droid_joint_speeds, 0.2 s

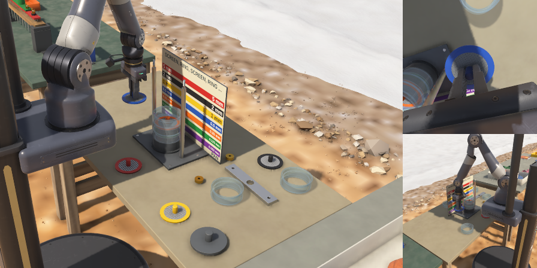R joints -30 44 109 1 27 30, 370 184 144, 1 1 -100, 0 100 1, 15. Torso joints 580. Base. Camera -381 -1228 975, 51 67 -53, 81 -58 5

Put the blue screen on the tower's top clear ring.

[0.24, -0.49, 0.67, -0.08, -0.20, -0.21, 0.93, 0.000, 0.000, 0.000, 0.00]
